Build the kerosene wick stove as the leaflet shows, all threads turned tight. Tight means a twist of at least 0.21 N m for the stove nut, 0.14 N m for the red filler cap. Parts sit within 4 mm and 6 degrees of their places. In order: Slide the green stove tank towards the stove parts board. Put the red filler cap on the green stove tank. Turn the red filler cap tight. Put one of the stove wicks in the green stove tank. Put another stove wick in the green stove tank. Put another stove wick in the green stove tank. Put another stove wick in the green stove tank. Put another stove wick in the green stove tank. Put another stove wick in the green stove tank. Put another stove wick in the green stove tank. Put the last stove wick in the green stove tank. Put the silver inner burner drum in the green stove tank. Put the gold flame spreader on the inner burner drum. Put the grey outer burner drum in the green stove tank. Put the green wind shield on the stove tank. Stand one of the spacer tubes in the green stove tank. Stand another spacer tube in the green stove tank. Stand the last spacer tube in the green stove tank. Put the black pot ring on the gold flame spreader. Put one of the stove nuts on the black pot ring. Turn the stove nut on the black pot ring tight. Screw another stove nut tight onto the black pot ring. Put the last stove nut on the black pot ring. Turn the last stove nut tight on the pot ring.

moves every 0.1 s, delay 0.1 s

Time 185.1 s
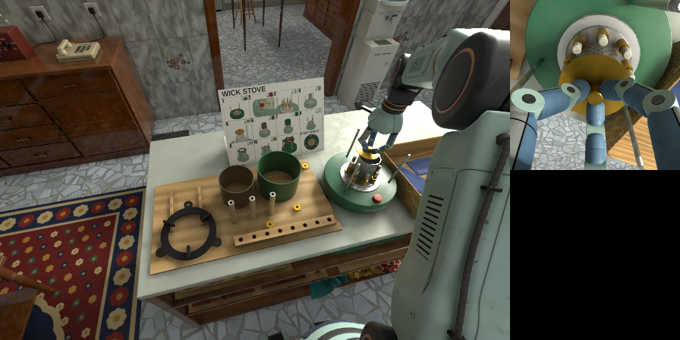C550 R597628382499600501598501520010t500486646i512507646m490507647e569532306 E488550

hold
R500500500
hold
hold
R500500500i489495494
R500502501
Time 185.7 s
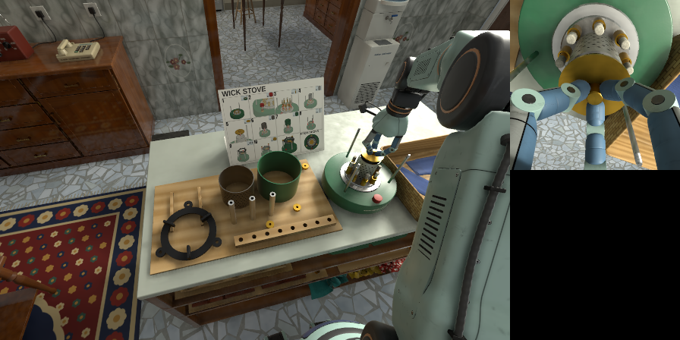C550 R599629380499600500598500520010t500486646i512507646m490507647e570532306 E488550

R500504501
R500505500
R500505500
R500505500
R500505500
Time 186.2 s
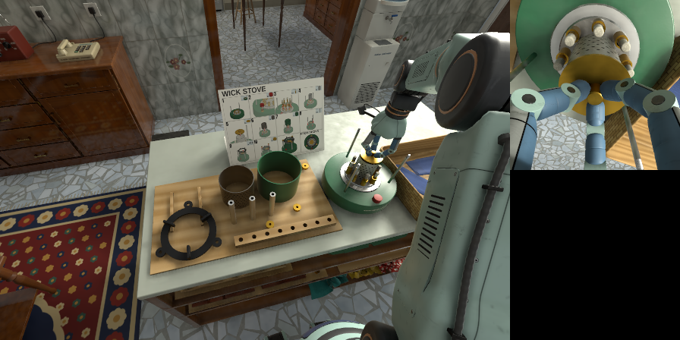C550 R599631381500600500598500520010t500486646i511507646m490507647e571533307 E488550

R500504499
hold
R500501500
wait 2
Rt500505498i495497497m506497497
Rt500499500i499500500m501500500
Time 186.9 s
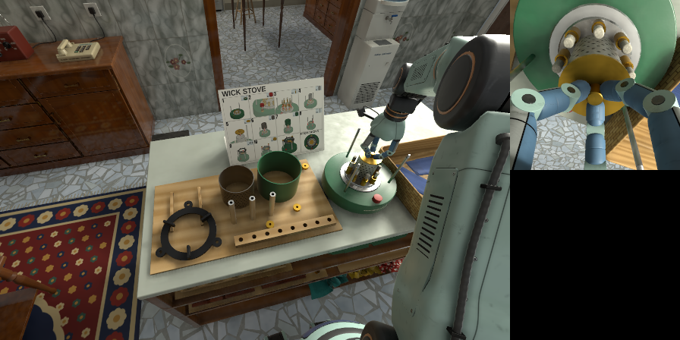C550 R599633381500600500598500520010t500487646i511507646m490507647e571533307 E488550

Rt500498500i502501500m498501500
Rt500496500i503502500m496502500
Rt500492500i507504500m491505500
Rt500492500i509504500m490505500
Rt500493500i508504500m490505500
